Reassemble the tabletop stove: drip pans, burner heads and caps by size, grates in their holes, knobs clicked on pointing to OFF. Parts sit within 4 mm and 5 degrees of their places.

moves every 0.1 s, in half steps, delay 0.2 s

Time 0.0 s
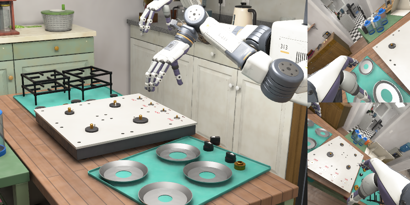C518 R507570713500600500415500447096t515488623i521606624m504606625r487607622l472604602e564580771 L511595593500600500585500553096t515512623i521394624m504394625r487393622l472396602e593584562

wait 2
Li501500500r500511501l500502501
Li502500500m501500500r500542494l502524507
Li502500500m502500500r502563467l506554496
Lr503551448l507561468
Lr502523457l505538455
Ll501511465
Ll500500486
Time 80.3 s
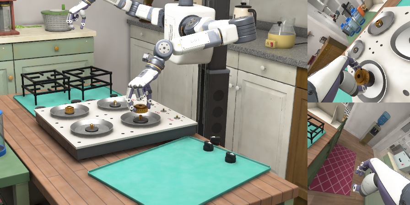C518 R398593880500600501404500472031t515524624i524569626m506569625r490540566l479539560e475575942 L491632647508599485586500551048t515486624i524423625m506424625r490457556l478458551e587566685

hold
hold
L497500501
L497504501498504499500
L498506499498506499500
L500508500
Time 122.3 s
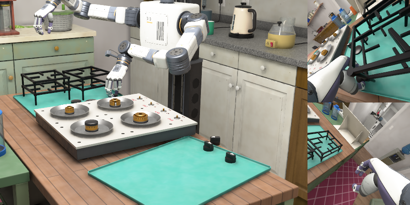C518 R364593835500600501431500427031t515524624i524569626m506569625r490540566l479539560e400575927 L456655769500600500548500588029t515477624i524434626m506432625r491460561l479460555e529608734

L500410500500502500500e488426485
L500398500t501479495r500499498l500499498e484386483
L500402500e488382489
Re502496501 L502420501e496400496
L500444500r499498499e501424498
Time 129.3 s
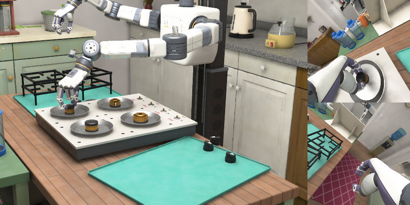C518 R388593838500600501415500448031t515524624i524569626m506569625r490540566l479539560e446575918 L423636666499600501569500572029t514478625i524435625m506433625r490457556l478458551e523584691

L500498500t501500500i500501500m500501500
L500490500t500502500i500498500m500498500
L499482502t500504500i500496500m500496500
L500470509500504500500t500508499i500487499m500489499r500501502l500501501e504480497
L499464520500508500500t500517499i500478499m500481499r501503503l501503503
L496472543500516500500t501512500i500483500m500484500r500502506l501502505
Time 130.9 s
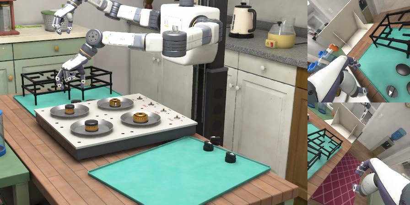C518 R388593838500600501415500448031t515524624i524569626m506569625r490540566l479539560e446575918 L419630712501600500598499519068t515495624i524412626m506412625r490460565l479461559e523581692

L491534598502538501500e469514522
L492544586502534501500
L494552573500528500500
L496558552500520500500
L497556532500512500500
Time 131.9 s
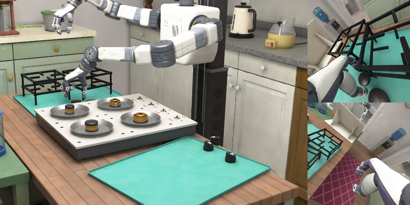C518 R388593838500600501415500448031t515524624i524569626m506569625r490540566l479539560e446575918 L416650744501600500597499476068t515494624i524412626m506412625r490460566l479461559e512593701

hold
L501504498t500495500i500504500m500505500
L501512498502500501500
L499518497i500504500m500505500
L498518499t500496500i500504500m500505500
L500516500t500496500i500504500m500505500
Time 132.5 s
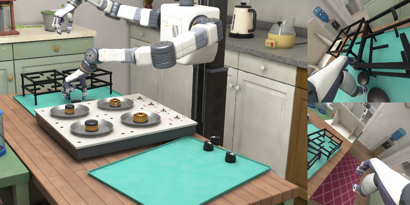C518 R388593838500600501415500448031t515524624i524569626m506569625r490540566l479539560e446575918 L416652744500600500597500476060t515490624i524415626m506416625r490460566l479461559e513594701

L500512500t500496500i500505500m500505500
L500506500t500496500i500505500m501505500
Lt500496500i500505500m501505500
Lt500496500i500506500m500505500
Lt500496500i500506500m500505500
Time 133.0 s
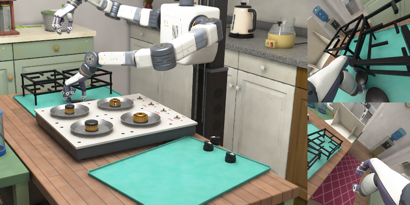C518 R388593838500600501415500448031t515524624i524569626m506569625r490540566l479539560e446575918 L416655744500600501597500476047t515485625i524422626m506423625r490460566l479461559e513596701

Lt500501500i500506500m500501500
Lt500499500i500501500
Lt500491499i499504499m500504499r500500499l500500499
Lt501482497i499507498m500507498r500500497l500500497
Lt502478496i499510498m499510497l501500497
Lr500500497
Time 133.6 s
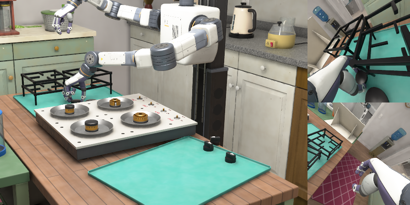C518 R388593838500600501415500448031t515524624i524569626m506569625r490540566l479539560e446575918 L416655744500600501597500476041t515483625i524428626m507427625r490460565l478461559e513596701

Lt502479496i499511498m500511497r500500497l501499498
L500492500l501499498
L500480500r500500497l500500498e500482496
L504458497r500500497l500500498
L509440491
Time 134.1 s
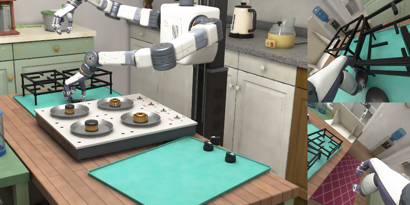C518 R388593838500600501415500448031t515524624i524569626m506569625r490540566l479539560e446575918 L416654744500600501597500476039t515482625i524428626m507428625r490460561l479460555e513596701

L521434477r500499498l500499498
L532434463
L549442448
L559450436t502478495r499499499l500499499e571472453
L567462426e576476456
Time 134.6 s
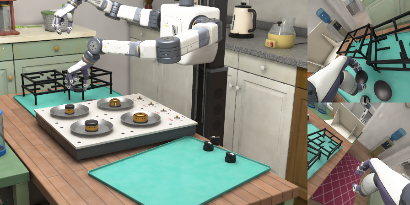C518 R388593838500600501415500448031t515524624i524569626m506569625r490540566l479539560e446575918 L421639738500600500597500476039t515482625i524428626m507428625r490459558l479459552e517588696

L570470423
L573478423r500499499
L574484421
L572488420
L574492421e583494482
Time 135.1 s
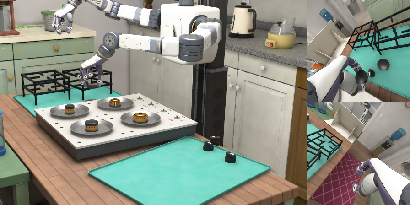C518 R388593838500600501415500448031t515524624i524569626m506569625r490540566l479539560e446575918 L440630718500600500597500476039t515482625i524428626m507428625r490458557l478458551e538584684

L573496423e581494487
L569498425e576494491
L559506436
L546512449
L527518469
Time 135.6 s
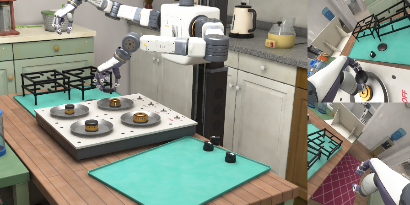C518 R388593838500600501415500448031t515524624i524569626m506569625r490540566l479539560e446575918 L459629697500600501597500476039t515482625i524428626m507428625r490458556l478458551e561583680

L512518486
L504510496
hold
hold
hold
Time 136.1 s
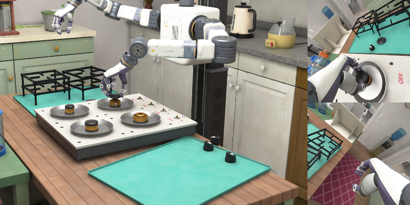C518 R388593838500600501415500448031t515524624i524569626m506569625r490540566l479539560e446575918 L464632691500600501597500476039t515482625i524428626m507428625r490458556l478458551e569584679

L497500501
L497502501499500497500
L498506499
L498508499
L500510500501500498500
L500510500
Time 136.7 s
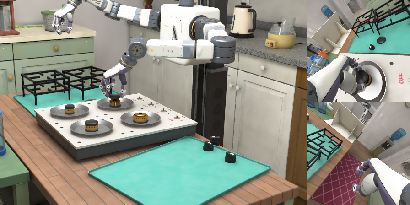C518 R388593838500600501415500448031t515524624i524569626m506569625r490540566l479539560e446575918 L464633691501600500597499476039t515482625i524428626m507428625r490458556l478458551e568584679

L500512500
L500510500
L500508500
hold
hold
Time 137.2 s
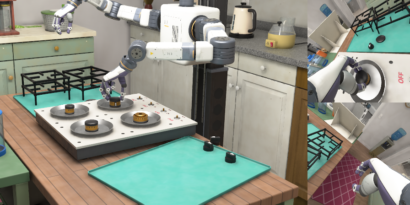C518 R388593838500600501415500448031t515524624i524569626m506569625r490540566l479539560e446575918 L464636691502600501597498476039t515482625i524428626m507428625r490458556l478458551e568585679

hold
L500500500t502484497i498508498m499508498r500499499
L500498500t501494499i499503499m500503499r500499500
L500492500t500501500i500499500m500499500r500501500
L500484500t500503500i501497500m501497500r500501500
L497470505t500504500i501495500m500495500
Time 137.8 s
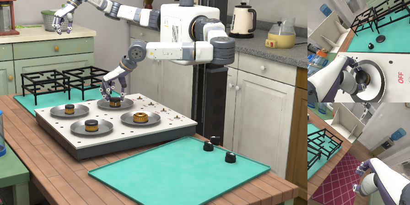C518 R388593838500600501415500448031t515524624i524569626m506569625r490540566l479539560e446575918 L464636691502600501597498476040t516483625i524428625m506427625r490457556l478458551e568585679

L491464513t500515500i500482500m500482500r500501504l500501501
L480470535500496500500t500516500i499481500m500482500l501502505
L468482555500492500500t500511500i499487500r500501507l500501504
L456494574499490502500l500501503e454492502
L451502583499488502500r500500504l500500502e439492505
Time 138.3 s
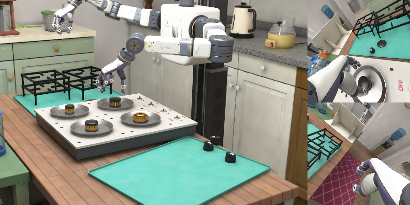C518 R388593838500600501415500448031t515524624i524569626m506569625r490540566l479539560e446575918 L461629696502600501598499478074t515498625i524409626m507409626r490459560l479460554e566583679

L449506588500486500500r500500502e431494508
L449510591500486500500r500500502l500500502
L450514589499488502500
L449518586499488502500l500500502
L451528583500488500500
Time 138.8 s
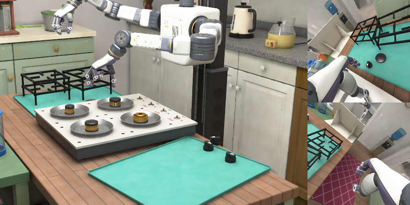C518 R388593838500600501415500448031t515524624i524569626m506569625r490540566l479539560e446575918 L448630719501600500599499489078t515500625i524407626m507407625r490460565l478460557e549582681

L455538580500488500500l501500501
L460548570499490502500
L468554555499492502500e447524529
L478558538
L488554523502496501500
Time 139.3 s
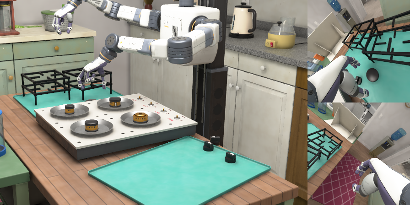C518 R387593838500600501415500448031t515524624i524569626m506569625r490540566l479539560e446575918 L436640740501600500600499500078t515500625i524407626m507407625r490460566l479460559e528587689

L495542509
L499526502
L500512500
hold
hold
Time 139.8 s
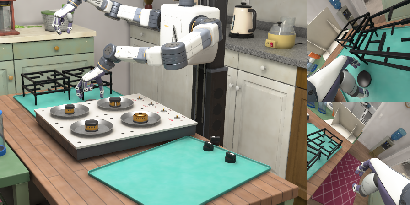C518 R388593838500600501415500448031t515524624i524569626m506569625r490540566l479539560e446575918 L434651744500600501600500502078t515500625i524407626m507407625r490460566l479460559e523593693

L500506500t500497500i500503500m499505500
L499512497497500501500
L499516497t500497500i500503500m500505500
L500518500t499497500i500503500m500505500
L500516500t499497500i500503500m500505500
L500512500t500497500i500503500m500505500
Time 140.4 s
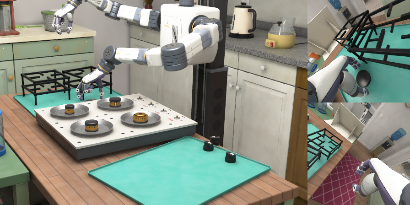C518 R388593838500600501415500448031t515524624i524569626m506569625r490540566l479539560e446575918 L433653744500600499600500502072t516497625i524410626m506411625r490460566l479460559e523595693

L500508500t500497500i500503500m500505500
Lt500497500i500503500m500505500
Lt500497500i500504500m500505500
Lt500497500i500504500m500505500
Lt500496500i500504500m500505500
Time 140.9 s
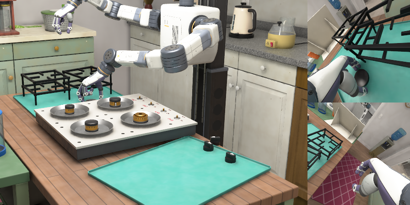C518 R388593838500600501415500448031t515524624i524569626m506569625r490540566l479539560e446575918 L433655744500600499600500502062t515493625i524414626m506419625r490460566l479460559e523596693

Li500504500m500505500
Lt500501500i500505500m501500500
Li500505500
Li500505500
Li500505500m499500500
Li500506500
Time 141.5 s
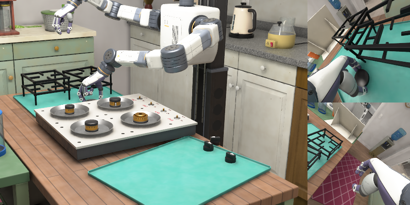C518 R388593838500600501415500448031t515524624i524569626m506569625r490540566l479539560e446575918 L433655744500600499600501502055t515492625i524421626m507423625r490460566l479460559e523596693

Li500506500
Lt500499500i500502500m500501500
Lt501491500i499504499m500504499r500500499l500500499
Lt501482499i499508498m500508498r500500497l500500497
Lt501478498i499511498m500509498
Lt501480498m500509498r500500497
L498500499t501478497i499513498m500511498r500500497l501499498
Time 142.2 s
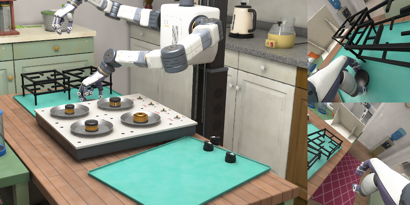C518 R388593838500600501415500448031t515524624i524569626m506569625r490540566l479539560e446575918 L433655744500600499600500502051t515491625i524425625m506425625r490460564l479460557e523596693

L498492499l501499498
L500480500r500500497l500499498
L502460496
L505444491m500510497r500499497l500500498e508464488
L514434478
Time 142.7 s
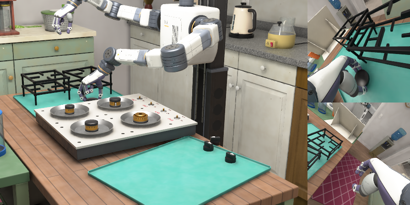C518 R387593838500600501415500448031t515524624i524569626m506569625r490540566l479539560e446575918 L433653744500600499600500502049t515490625i525426626m506426626r490460560l479459554e523596693

L523434464r500499498l500499498
L532440446
L539448432r499499499l500499499
L546456422
L551462416e582474470
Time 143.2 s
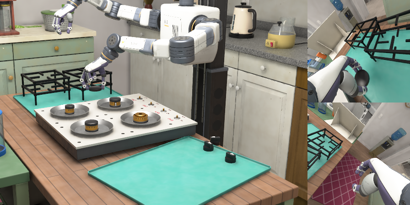C518 R388593838500600501415500448031t515524624i524569626m506569625r490540566l479539560e446575918 L439636734500600499600500502049t515491625i525426626m506426626r490459557l478458552e530587688

L554470411r500499499
L554476411
L552482410
L553484408
L555488409
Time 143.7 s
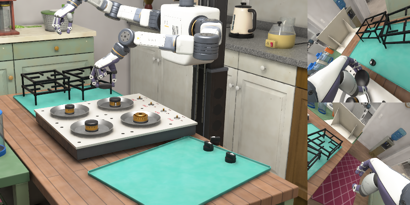C518 R388593838500600501415500448031t515524624i524569626m506569625r490540566l479539560e446575918 L453628711500600499600500502049t515491625i525426626m506426625r490457556l478458551e552582681

L556490407e572492499
L553494408e564490501
L555496409
L556496407
L556498407
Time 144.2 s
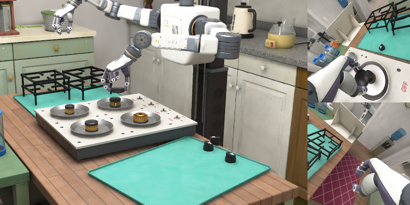C518 R388593838500600501415500448031t515524624i524569626m506569625r490540566l479539560e446575918 L468625686500600499600500502049t515491625i525426626m506426625r490457556l478458551e572580679

L554500406
L556502407
L554506411
L550512415
L541520431
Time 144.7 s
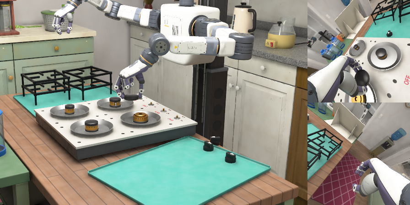C518 R388593838500600501415500448031t515524624i524569626m506569625r490540566l479539560e446575918 L483625661500600500600500502049t515491625i525426626m506426625r490457556l478458551e585581681

L531528448
L517528471
L506520488
L501512498
hold
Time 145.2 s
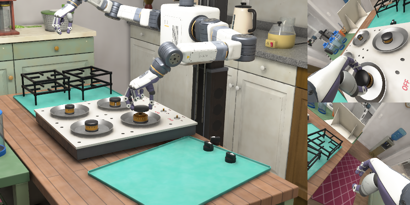C518 R388593838500600501415500448031t515524624i524569626m506569625r490540566l479539560e446575918 L491631647500600500600500502049t515491625i525426626m506426625r490457556l478458551e588583682

hold
L500498500t502478497i497512497
hold
hold
L500500500
